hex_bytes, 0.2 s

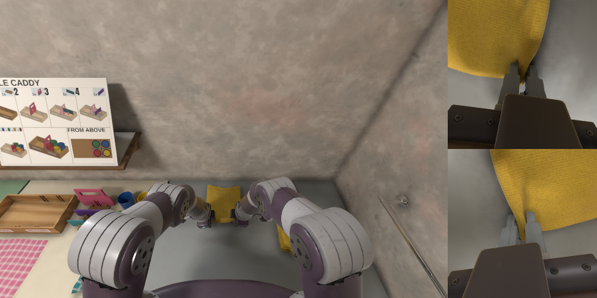R 61 868 430, -14 96 25, 4 -25 97, 13. L -69 868 427, 14 95 27, 4 27 -96, 13. Base. Camera 1668, 0 69 72, 100 0 0

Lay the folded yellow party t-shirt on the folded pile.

7FE824808800800800E947FF7E581A800800800EA1800800800
